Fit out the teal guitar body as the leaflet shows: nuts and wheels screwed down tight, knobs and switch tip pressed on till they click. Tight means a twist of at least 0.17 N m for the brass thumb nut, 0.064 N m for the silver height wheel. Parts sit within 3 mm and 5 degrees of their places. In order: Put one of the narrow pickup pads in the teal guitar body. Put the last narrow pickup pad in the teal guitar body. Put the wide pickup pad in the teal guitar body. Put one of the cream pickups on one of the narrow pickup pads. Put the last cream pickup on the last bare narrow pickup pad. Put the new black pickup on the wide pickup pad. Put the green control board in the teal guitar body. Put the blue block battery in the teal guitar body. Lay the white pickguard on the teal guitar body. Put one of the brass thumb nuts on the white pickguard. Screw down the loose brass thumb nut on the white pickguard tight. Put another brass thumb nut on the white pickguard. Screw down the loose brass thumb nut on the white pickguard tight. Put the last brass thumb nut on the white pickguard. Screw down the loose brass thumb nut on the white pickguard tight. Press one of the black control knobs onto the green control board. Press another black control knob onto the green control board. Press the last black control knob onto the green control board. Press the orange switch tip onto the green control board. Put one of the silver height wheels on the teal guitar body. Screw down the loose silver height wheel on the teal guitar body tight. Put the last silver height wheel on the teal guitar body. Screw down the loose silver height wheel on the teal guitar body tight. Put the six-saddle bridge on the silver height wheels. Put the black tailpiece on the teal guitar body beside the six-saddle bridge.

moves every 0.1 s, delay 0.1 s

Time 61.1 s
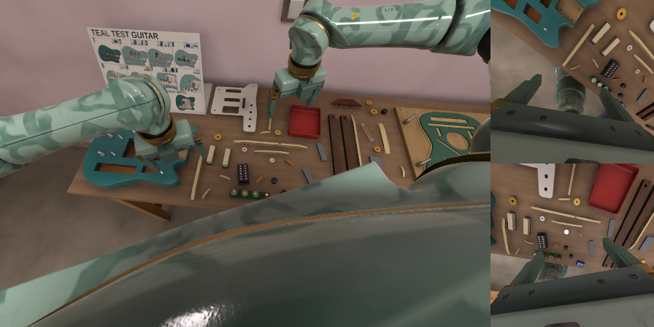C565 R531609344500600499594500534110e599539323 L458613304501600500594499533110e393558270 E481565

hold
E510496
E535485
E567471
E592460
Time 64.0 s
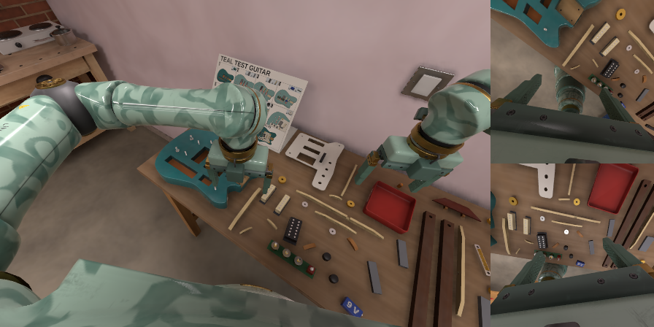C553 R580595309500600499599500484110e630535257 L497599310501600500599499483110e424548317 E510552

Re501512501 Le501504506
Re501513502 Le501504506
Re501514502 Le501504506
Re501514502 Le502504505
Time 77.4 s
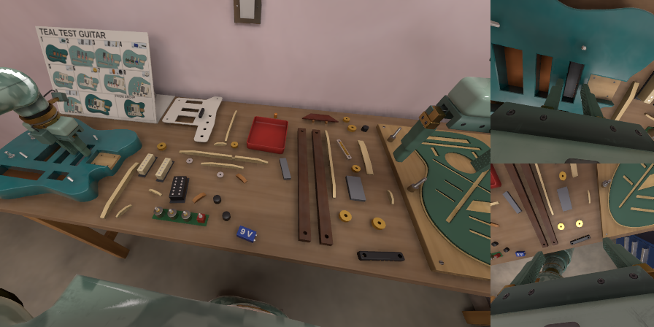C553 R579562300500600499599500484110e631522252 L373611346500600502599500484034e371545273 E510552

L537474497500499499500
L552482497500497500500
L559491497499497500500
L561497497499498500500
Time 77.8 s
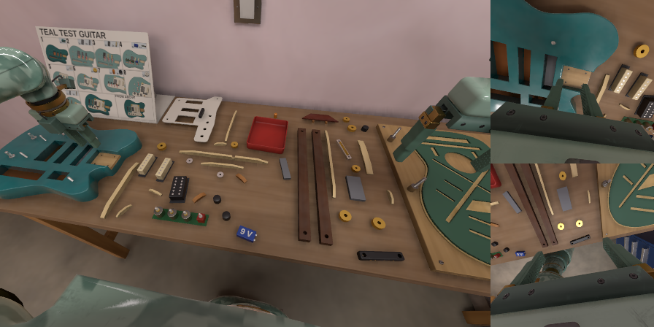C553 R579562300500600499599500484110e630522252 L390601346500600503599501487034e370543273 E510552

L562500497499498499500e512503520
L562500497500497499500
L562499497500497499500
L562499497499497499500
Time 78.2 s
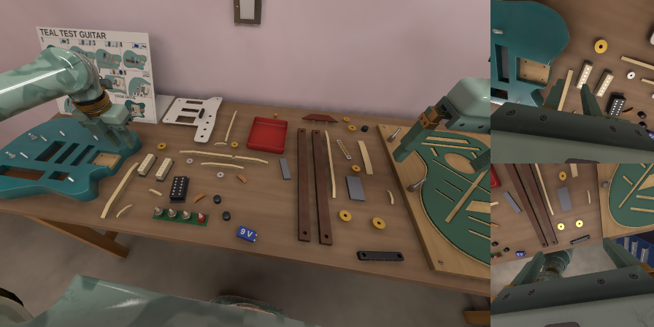C553 R579562300500600499599500484110e631522252 L413601345500600502600500490034e375545281 E510552

L561499497499497500500
L560500497500497500500
L560500497500498499500
L561499497500498499500
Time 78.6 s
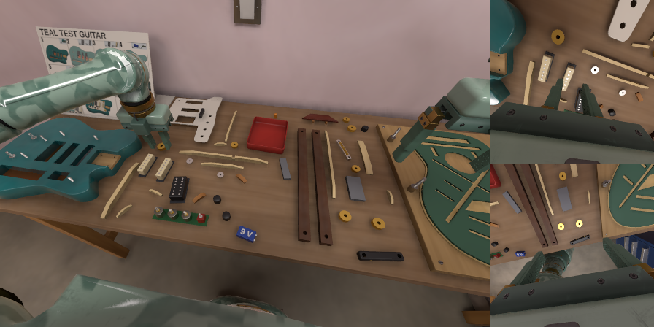C553 R579562300500600499599500484110e630522252 L439601344500600502600500495034e386548294 E510552

L561499497500497500500
L560499497500497500500
L561499496500497499500
L561499497500497499500
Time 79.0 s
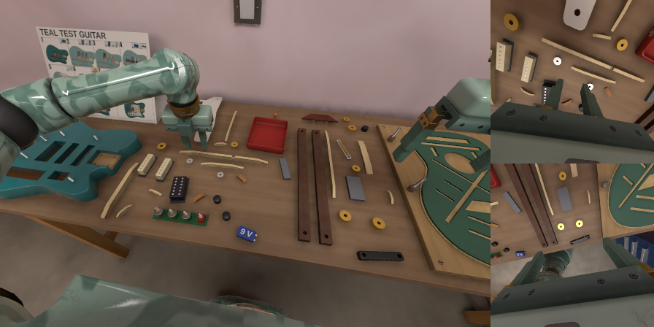C553 R579562300500600499599500484110e630522252 L469601343500600501600500499034e402548307 E510552

L561499497500497499500
L561499497500497499500
L561500497500497500500
L560499498
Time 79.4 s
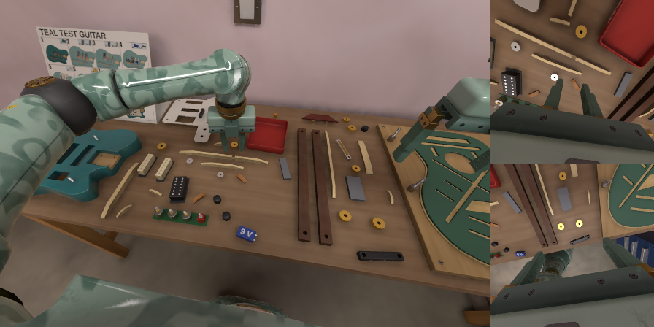C553 R579562300500600499599500484110e630522252 L495601342500600500600500504034e424547315 E510552

L560500497500498499500e557502502
L559504497501497499500e557506496
L556512498501498499500
L544519498501499499500
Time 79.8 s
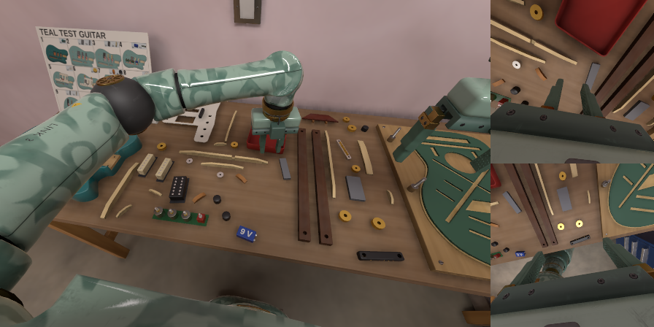C553 R579562300500600499599500484110e630522252 L521602341499600500600501508034e449547317 E510552

L522523499501499499500
L506519501
L499510501
L499503500500500499500
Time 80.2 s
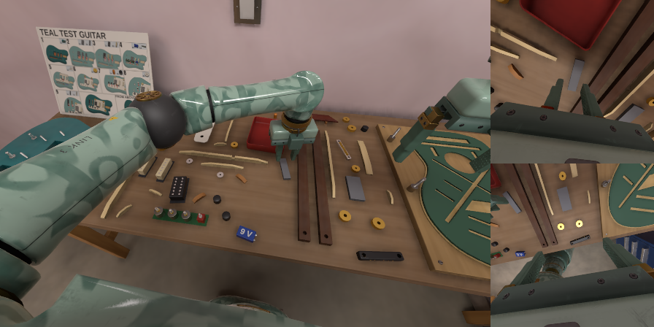C553 R579563300500600499599500484110e630522252 L530611341500600500600500509034e463552313 E510552

hold
hold
L503512500
L506523500500501500500
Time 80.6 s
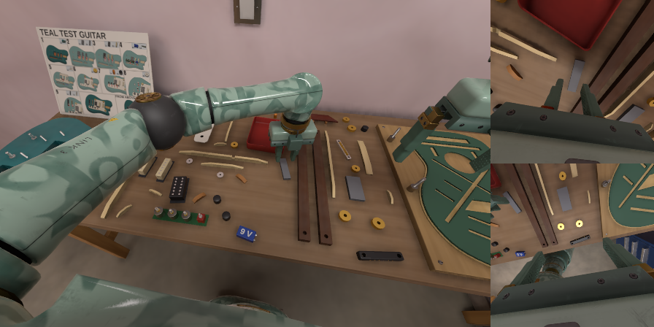C553 R579563300500600499599500484110e630522252 L530611341500600500600500509034e462553313 E510552

L505527500
L503523500
L501514499
hold
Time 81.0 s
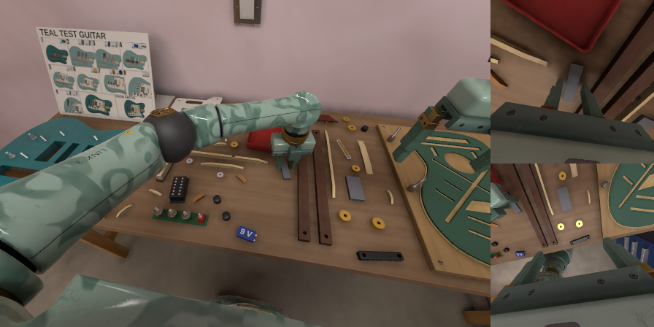C553 R579563300500600499599500484110e630522252 L532622341500600500600500508034e466558310 E510552

hold
hold
L500500500500500500466
hold
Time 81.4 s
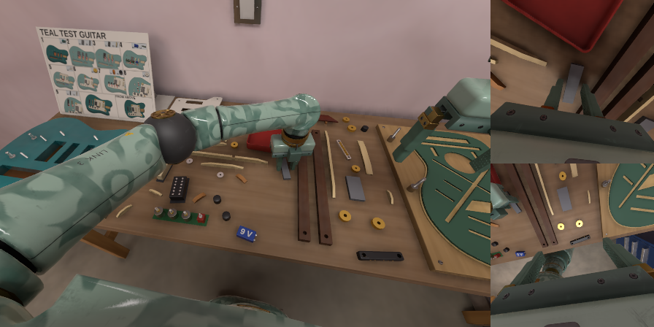C553 R579562300500600499599500484110e630522252 L532623341500600500600500508034e466559310 E510552

hold
hold
L500492500
L500479500
L495465500
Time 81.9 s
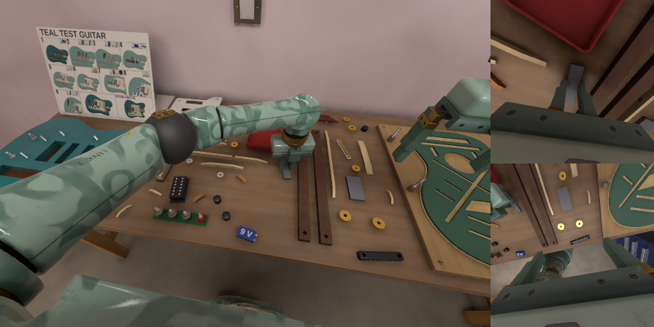C553 R579563300500600499599500484110e630522252 L532622341500600500600500508021e466558310 E510552

L486454500500501500500
L472456500
L457468501499502501500
L446481503499502501500
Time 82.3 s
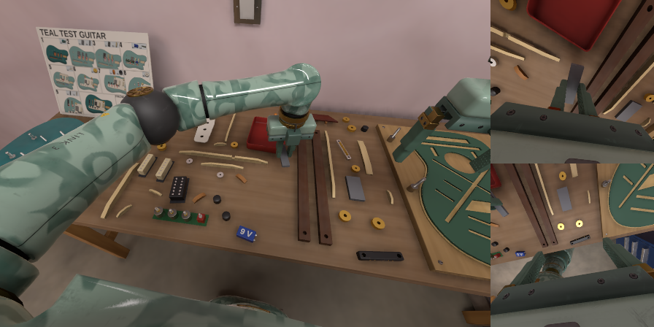C553 R579563300500600499599500484110e630522252 L528607341501600501600499507021e457550315 E510552

L441491503499502501500
L438497502499502501500
L438500502499502500500
L439501503499502500500
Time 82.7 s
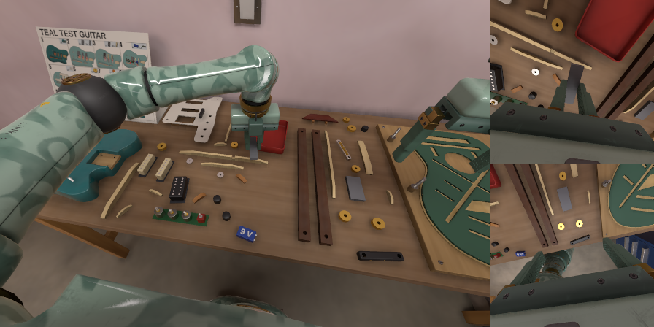C553 R579563300500600499599500484110e631522252 L506600342501600501600499504021e433547317 E510552

L439501503499502501500
L439500502499503501500e451503483
L439500502
L439501502499502501500
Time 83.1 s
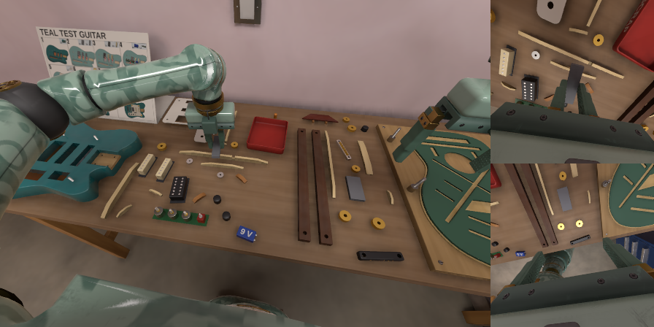C553 R579563300500600499599500484110e631522252 L480600343501600501600499501021e411548311 E510552

L440500503499503501500
L440500503499503501500
L439500503500502500500
L440500502500502500500
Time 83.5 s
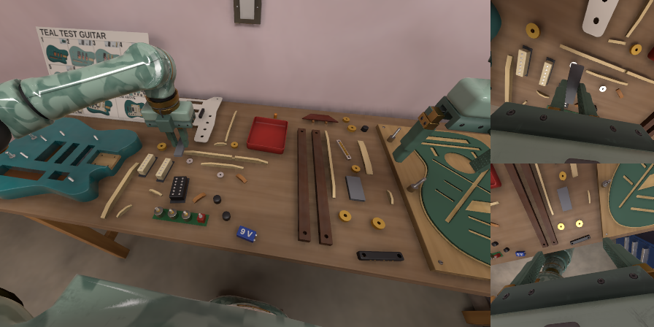C553 R579563300500600499599500484110e630522252 L451600345500600500600500497021e393547300 E510552

L439500502500502501500
L441500503500502501500
L441500503500503500500
L440499503500503500500
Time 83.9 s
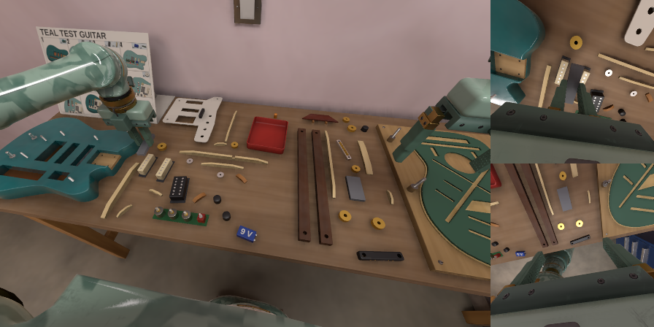C553 R579562300500600499599500484110e631522252 L425600346501600500600499493021e380546288 E510552

L440499503500502501500
L440499503500502501500
L440500503
L440500503500502500500
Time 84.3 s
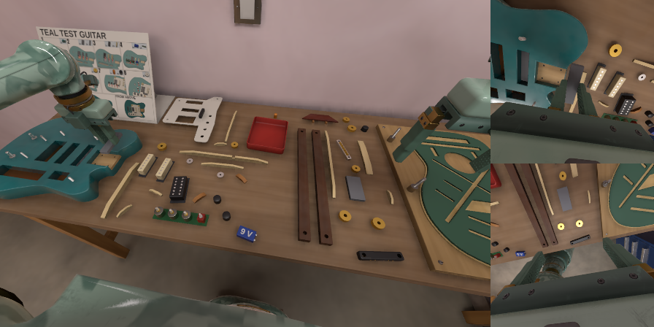C553 R579562300500600499599500484110e631522252 L402600347501600500599499490021e374544279 E510552

L440500503501502501500
L442501503501502501500
L443503503500502501500
L453508502
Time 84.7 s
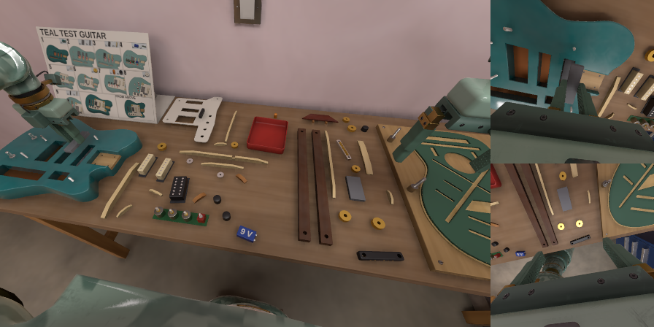C553 R579562300500600499599500484110e631522252 L376600348501600500599499487021e372543275 E510552

L471513502501501501500
L486512501
L496506500
hold
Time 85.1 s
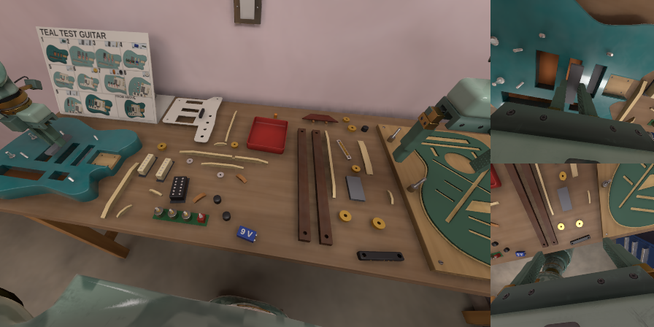C553 R579562300500600499599500484110e631522252 L359605348501600500599499485021e373545277 E510552

hold
hold
L501501500
L501503500
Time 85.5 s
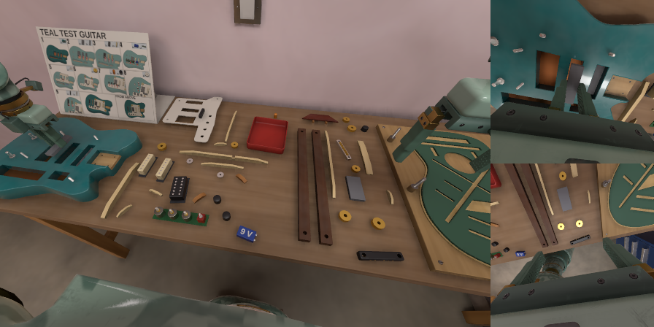C553 R579562300500600499599500484110e631522252 L359605348500600500599500485021e373545277 E510552

L500504500
L500504499501500500500
L501505499
L501505499
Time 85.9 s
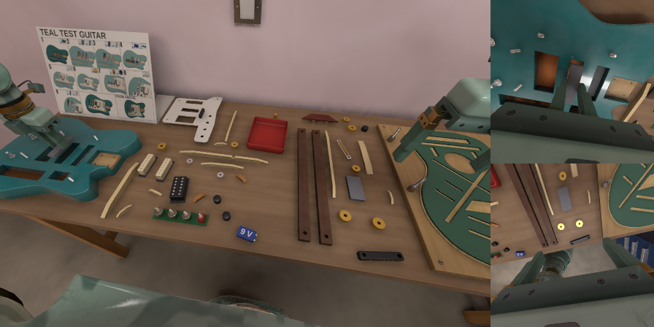C553 R579562300500600499599500484110e631522252 L359607348500600501599500485021e373546277 E510552

L500505499501500500500
L500504499
L500504499
L500504500
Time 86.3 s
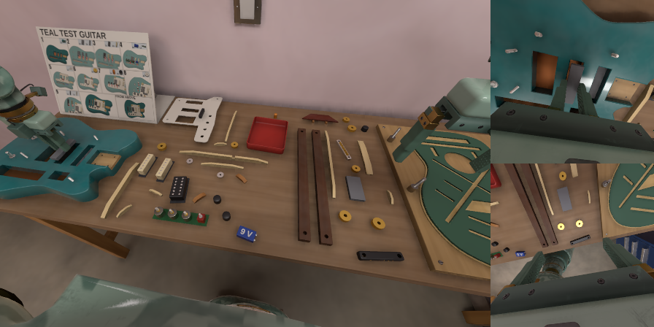C553 R579562300500600499599500484110e631522252 L359609348500600502599500485021e372546276 E510552

L500504500
L500504499
L500504499
L500503500
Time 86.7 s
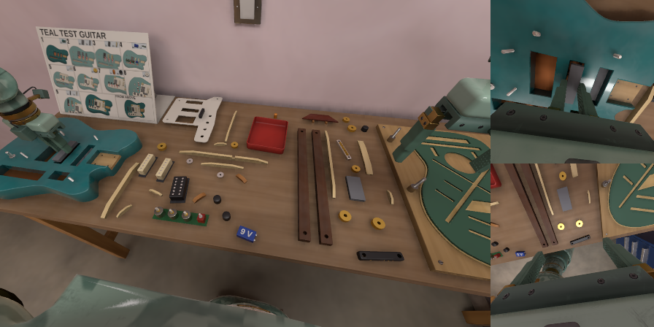C553 R579562300500600499599500484110e631522252 L359611348500600502599500485021e372547276 E510552

L501504500
L501504500
L500503500
hold
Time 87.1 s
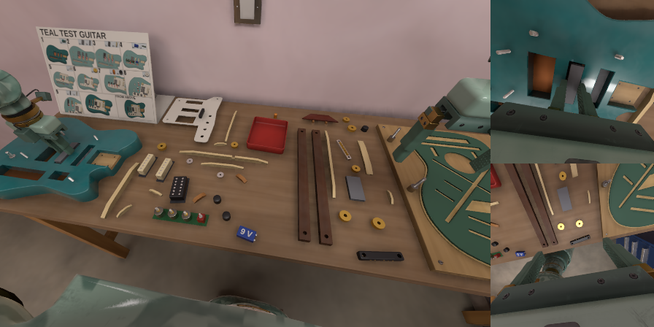C553 R579562300500600499599500484110e631522252 L359613348500600502599500485021e373547276 E510552

hold
hold
L500499499500500500532
hold
hold
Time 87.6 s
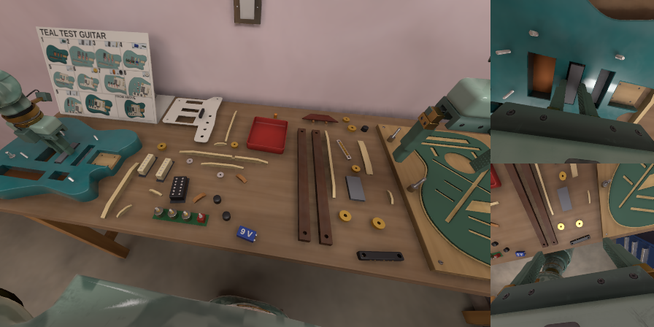C553 R579562300500600499599500484110e631522252 L359613348500600502599500485039e373548277 E510552

hold
L501493500
L502481499
L514474498
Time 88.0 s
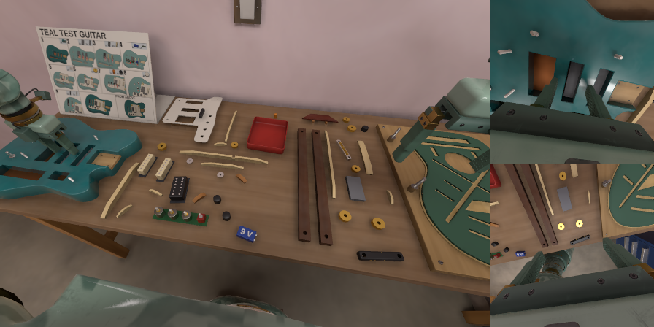C553 R579562300500600499599500484110e631522252 L360611348500600502599500485053e373547276 E510552

L533474497
L548481496
L555490496
L558497495
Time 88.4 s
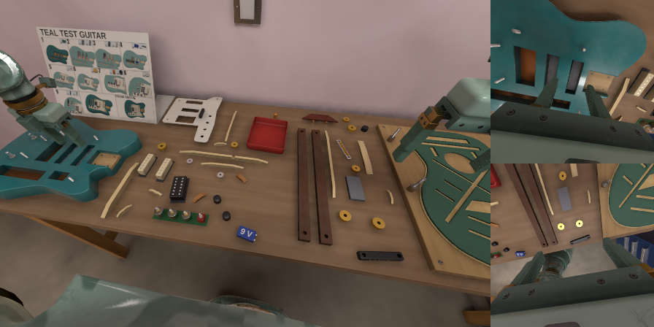C553 R579562300500600499599500484110e630522252 L375602347500600502599501485053e371544274 E510552

L559499495
L559500495
L559500496499500499500
L560500496
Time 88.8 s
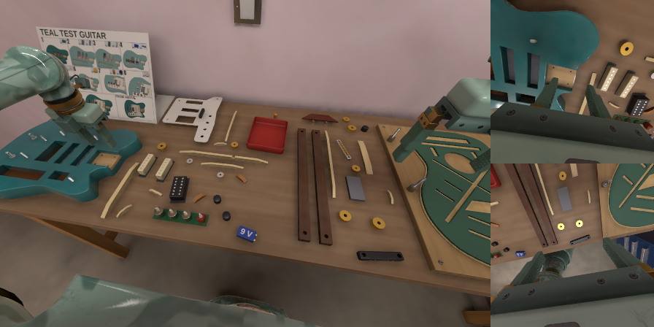C553 R579562300500600499599500484110e631522252 L396601346499600502599501485053e372545276 E510552

L559500495
L558500495e517503524
L558499496
L558499496
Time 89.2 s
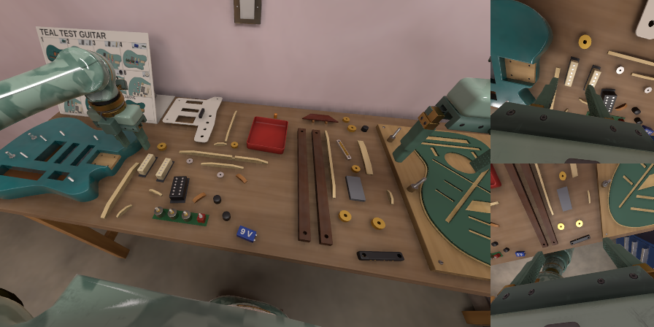C553 R579562300500600499599500484110e631522252 L425601344500600501599500485053e378547285 E510552

L558500495
L557499496
L557499496
L558499496
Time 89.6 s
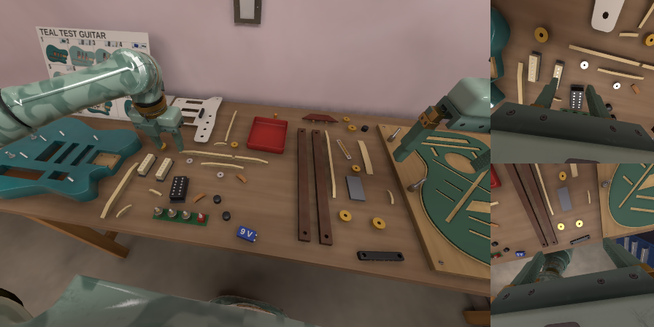C553 R579562300500600499599500484110e631522252 L450601343500600501599500485053e389549297 E510552

L558500495499500500500
L558499495
L557499496
L557499496
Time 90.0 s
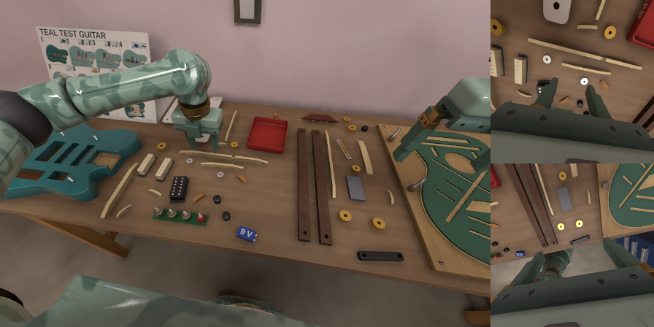C553 R579562300500600499599500484110e630522252 L475601341500600500599500485053e406549309 E510552

L555499495
L548499496e541503509
L535500497
L520500498
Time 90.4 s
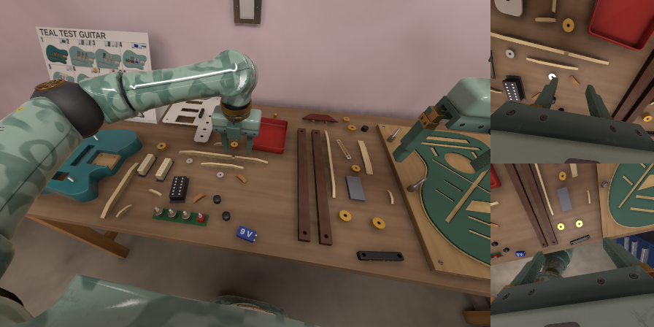C553 R579562300500600499599500484110e630522252 L496601340500600500599500485053e426549316 E510552

L508499499
hold
hold
hold
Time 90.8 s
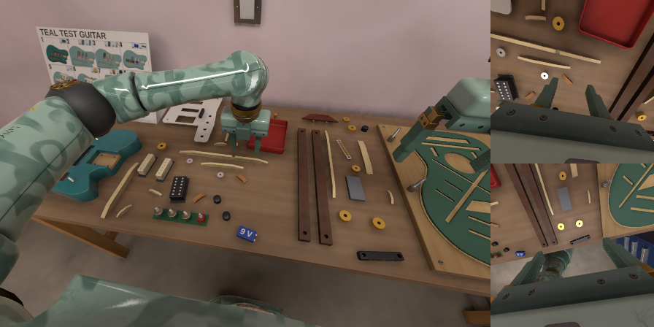C553 R579562300500600499599500484110e630522252 L500601339500600500599500485053e431549316 E510552

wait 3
B500498500
B499493500
B499486500
B499478500
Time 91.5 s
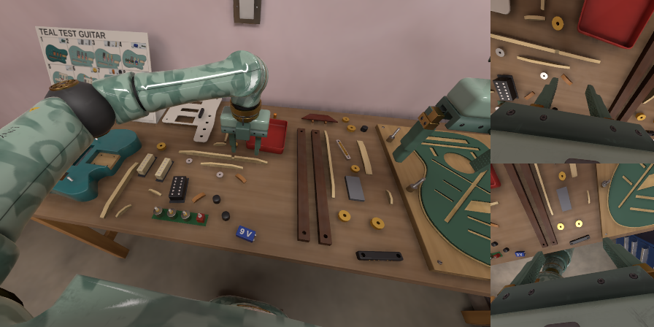C553 R579562300500600499599500484110e631522251 L500601339500600500599500485053e431549316 E510552

B499471500
B498465500
B498459500
B497453500
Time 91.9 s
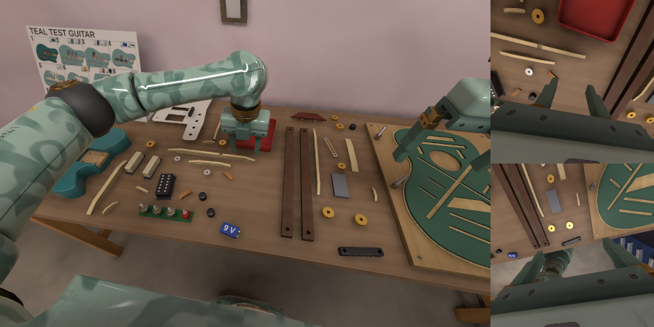C553 R579562300500600499599500484110e631522251 L500601339500600500599500485053e431549316 E510552

B497450500
B497447500
B497446500
B497445500
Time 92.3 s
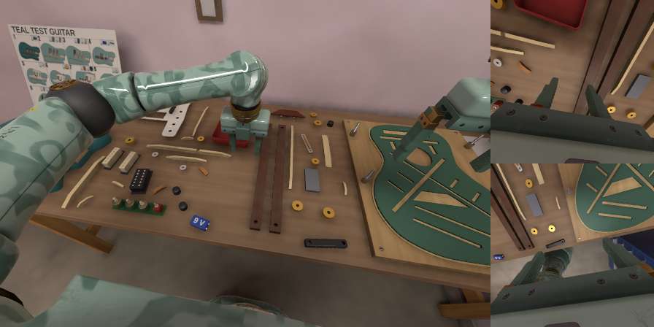C553 R579562300500600499599500484110e630522252 L500601339500600500599500485053e431549316 E510552

B497445500
B497448500
B498450500
B498454501
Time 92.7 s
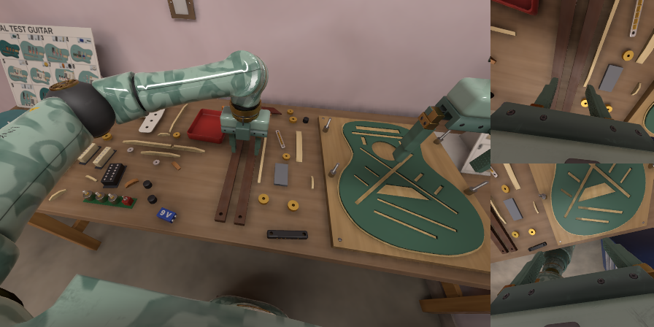C553 R579563300500600499599500484110e630522252 L500601339500600500599500485053e430549316 E510552

L499500500 B498459501
B498465500
B498472499
B499479500
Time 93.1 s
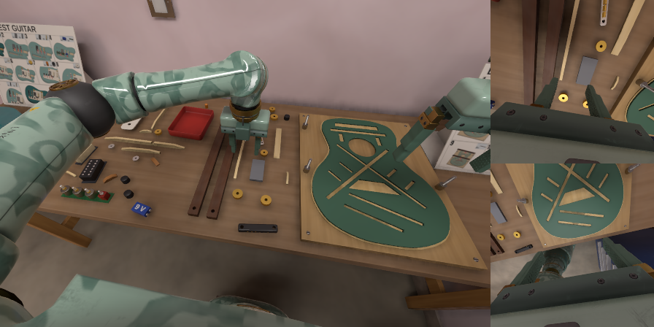C552 R579563300499600499599500484110e630522252 L500601339500600500599500485053e430549316 E510552

B499486500
hold
hold
hold
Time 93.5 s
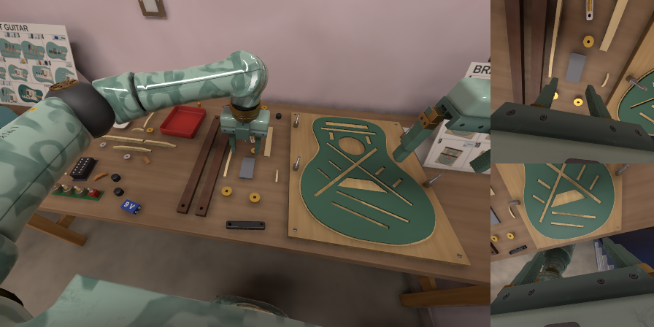C553 R579563300499600499599500484110e630522252 L500601339500600500599500485053e430549316 E510552

hold
hold
hold
hold
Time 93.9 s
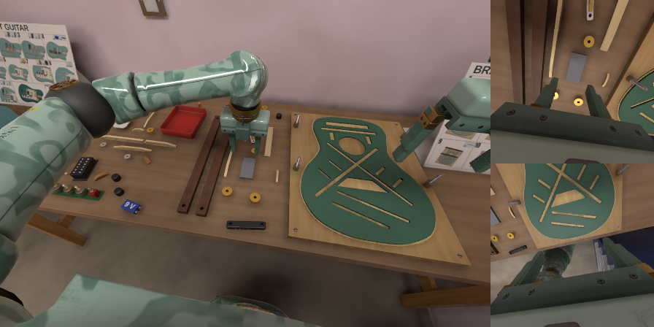C553 R579563300500600499599500484110e630522252 L500601339500600500599500485053e431549316 E510552

L501513501
L503527502
L504537503
L504539504
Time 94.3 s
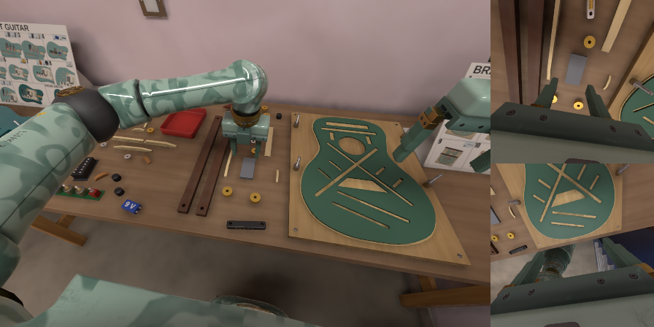C553 R579562300500600499599500484110e630522252 L501607340500600500599500485053e432553316 E510552

L503535502
L501527501
L500515500
hold
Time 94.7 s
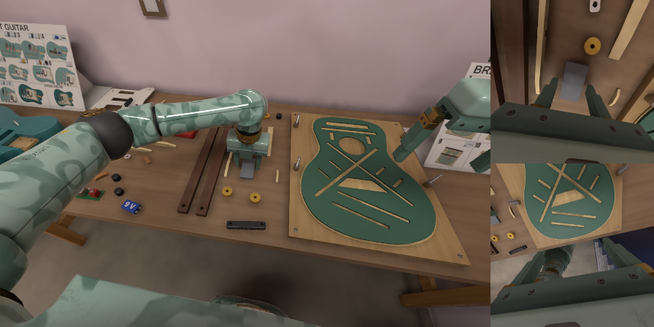C553 R579562300500600499599500484110e630522252 L502620341500600500599500485053e435562313 E510552

hold
hold
L500499500500499500460
L500499500500499500460
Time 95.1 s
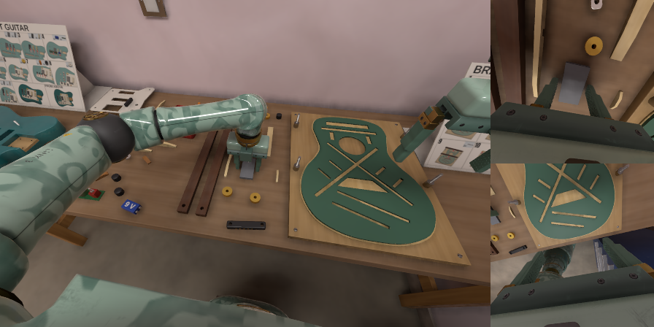C553 R579562300500600499599500484110e630522252 L502623341500600500599500485053e435562313 E510552

L500500500500500500460
L500500500500500500490
L500497499500500500490
L500487499500500500490
L498474500
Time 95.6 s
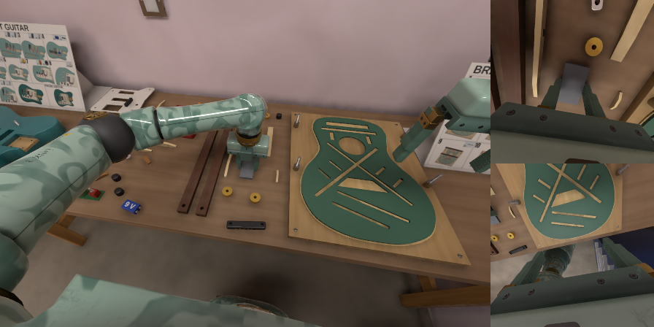C553 R579562300500600499599500484110e630522252 L502623341500600500599500486040e435562313 E510552

L492460502
L483454504
L469460508
L456473511e465486496
